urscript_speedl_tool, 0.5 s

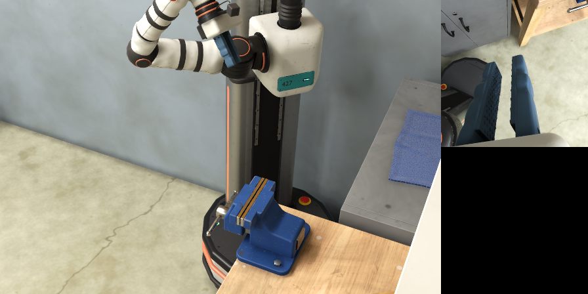R 26 903 1435, 42 78 -47, -50 -23 -83, 18. Camera 2049, 0 64 77, 100 0 0

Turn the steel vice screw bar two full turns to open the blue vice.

speedl(in_tool([-0.028, 0.159, 0.132, 0.28, -0.16, -0.12]), a=5)
rq_move(254)
